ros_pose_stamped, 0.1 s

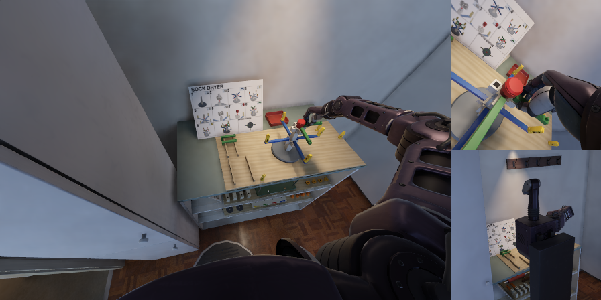R 556 -494 221, 2 -1 -100, 100 -5 2, 7, tips 14 30 104, 21 49 105, 6 49 105, -8 35 47, -18 35 43. Base. Camera 123 -19 710, 59 -12 -80, -20 -98 0
pose: {position: {x: 0.5558, y: -0.4939, z: 0.2211}, orientation: {x: 0.725, y: 0.689, z: 0.003, w: 0.013}}
gripper: {position: 0.0067}
thumb: {thumb_x: 0.0138, thumb_y: 0.0299, thumb_z: 0.1044}
index: {index_x: 0.0206, index_y: 0.0491, index_z: 0.1053}
middle: {middle_x: 0.0060, middle_y: 0.0494, middle_z: 0.1047}
ring: {ring_x: -0.0080, ring_y: 0.0351, ring_z: 0.0470}
little: {little_x: -0.0182, little_y: 0.0346, little_z: 0.0428}
base: {forward: 0.0000, left: 0.0000, turn_left: 0.000}

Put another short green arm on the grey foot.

pose: {position: {x: 0.5563, y: -0.4934, z: 0.2171}, orientation: {x: 0.725, y: 0.689, z: 0.003, w: 0.013}}
gripper: {position: 0.0000}
thumb: {thumb_x: 0.0165, thumb_y: 0.0491, thumb_z: 0.0965}
index: {index_x: 0.0184, index_y: 0.0390, index_z: 0.1014}
middle: {middle_x: 0.0049, middle_y: 0.0400, middle_z: 0.1002}
ring: {ring_x: -0.0081, ring_y: 0.0348, ring_z: 0.0472}
little: {little_x: -0.0180, little_y: 0.0347, little_z: 0.0428}
base: {forward: 0.0000, left: 0.0001, turn_left: 0.000}
